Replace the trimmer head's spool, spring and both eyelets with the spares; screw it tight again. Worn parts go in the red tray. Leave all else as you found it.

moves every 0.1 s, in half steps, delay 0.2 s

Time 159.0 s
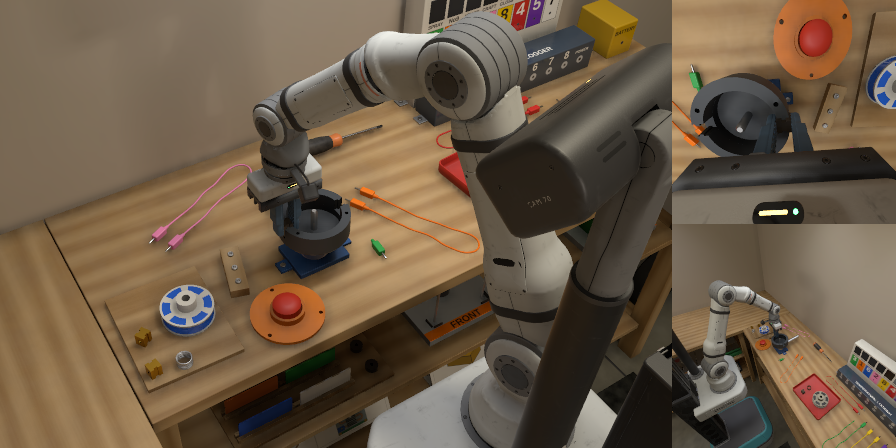C545 R488742488500600500415500447018e546628438

R563464546
R586482562
R600494571
R606500575
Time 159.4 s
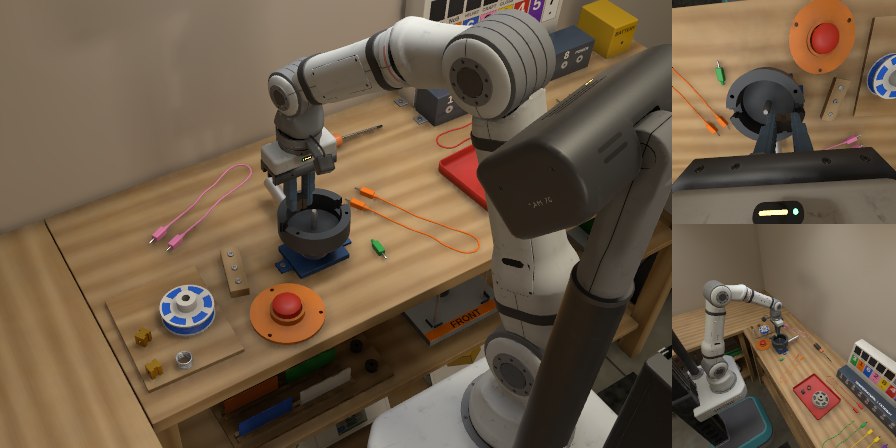C545 R498733495500600500415500447018e553626437

R605504577
R605512577
R603522576
R602532575
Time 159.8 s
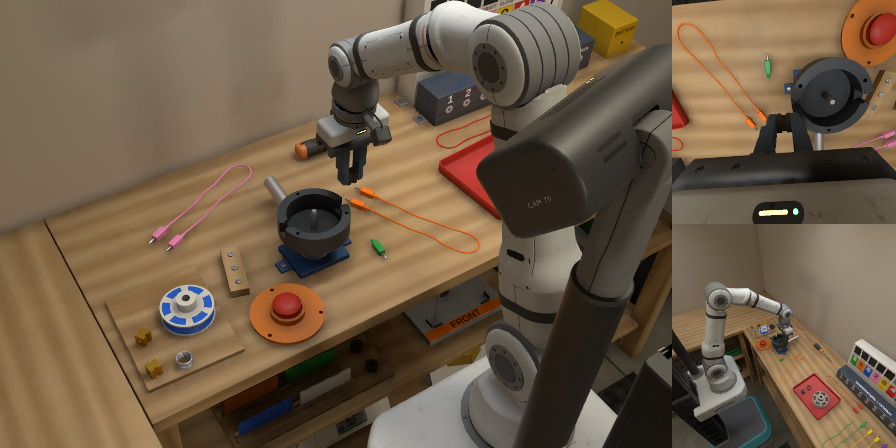C545 R520733511500600499415499447018e559626443

R602536575
R602538575
R602538575
R602538575
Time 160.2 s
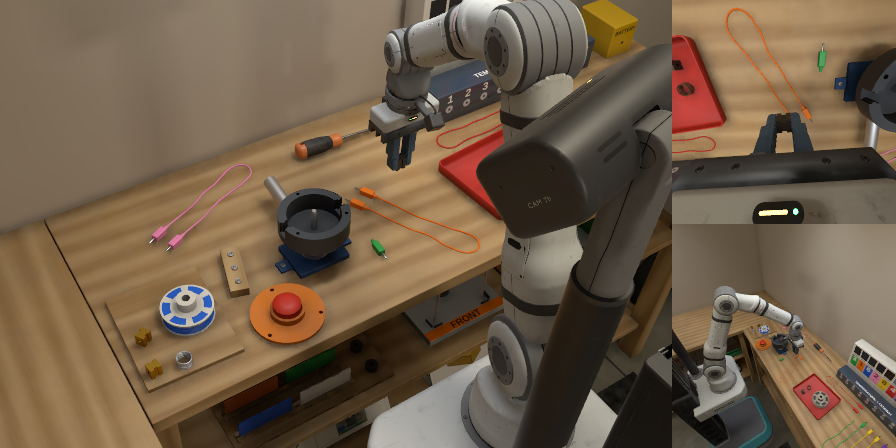C545 R541739526499600499415499447018e564630454

R602538575
R598540570
R589542564
R568550550
